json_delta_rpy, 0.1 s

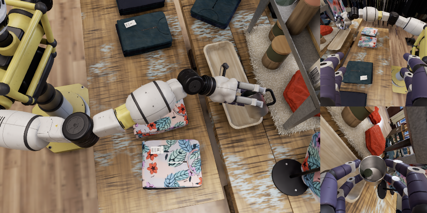R 1205 23 172, 85 18 -50, 53 -28 80, 76, tips 30 -54 233, 29 47 233, -29 48 234, -29 -52 234. L 411 427 405, 38 -69 -61, -87 -49 1, 202, tips 29 117 235, 29 -117 234, -29 -117 234, -29 117 234. Camera 922 -528 1287, -10 35 -93, 98 21 -2

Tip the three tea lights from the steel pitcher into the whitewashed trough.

{"right": {"position": {"x": 0.9, "y": 0.2, "z": -0.1}, "rotation": {"roll": -0.5, "pitch": -0.4, "yaw": 0.3}, "grip": 0.30}, "left": {"position": {"x": 0.0, "y": -0.1, "z": 0.0}}}
